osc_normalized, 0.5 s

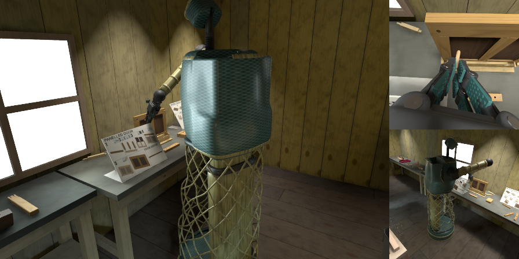R 681 115 279, 52 23 -83, 16 -97 -17, 7. Base. Camera -1017 830 738, 79 -53 -29, -57 -82 -4

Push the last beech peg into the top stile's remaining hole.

[0.015, 0.184, -0.024, -0.104, -0.421, 0.246, 1.00, 0.000, 0.000, 0.000]
